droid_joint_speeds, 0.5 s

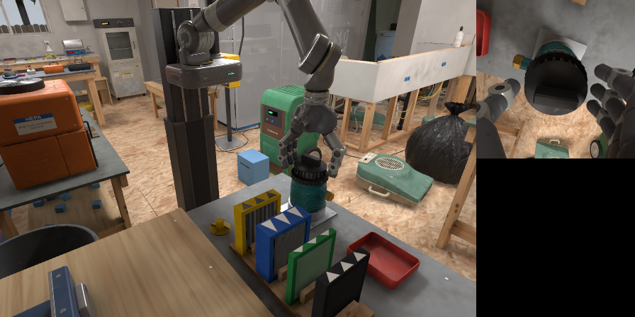R joints -19 60 -37 77 22 65 121, 719 -37 169, 0 0 -100, -97 -25 0, 104, tips 0 -64 176, 30 62 178, 0 63 178, -30 62 178. Torso joints 908. Camera 1156 -592 536, -73 52 -45, 59 80 -4

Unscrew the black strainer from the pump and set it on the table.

[-0.15, 0.12, -0.30, 0.01, 0.26, 0.14, 1.08, 0.41, 0.000, 0.023, 0.000, 0.000, -0.025, 0.000, 0.000, -0.021, 0.000, 0.000, -0.023, 0.000, 0.000]
